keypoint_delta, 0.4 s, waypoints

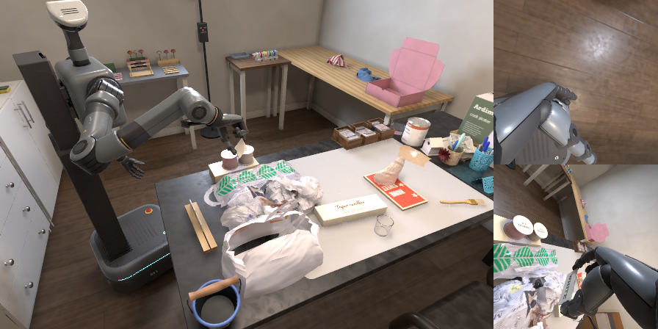R -31 504 811, 44 89 -15, 48 -9 87, 43, tips 17 6 124, 27 86 125, 6 44 70, -13 41 62. L -691 1067 1421, 91 41 -12, 37 -89 -28, 96, tips 17 13 122, 29 -106 123, 6 -107 125, -18 -107 121. Base. Camera 1570, -1 59 81, 100 1 0

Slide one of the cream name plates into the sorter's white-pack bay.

R502501502507498512492501486t500503499i500497500m500500501r500499501 L502501501500500500499500499m500500500 B548500500
